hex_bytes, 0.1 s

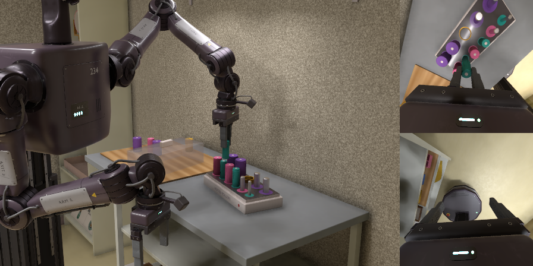R -117 566 1036, 0 100 0, -42 0 -91, 110. L 86 433 1534, -1 100 1, -46 0 -89, 22. Base. Camera 605, 0 25 97, 100 0 0

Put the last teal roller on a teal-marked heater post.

8008008008008008000008F18BE7FF800800800E21800800800
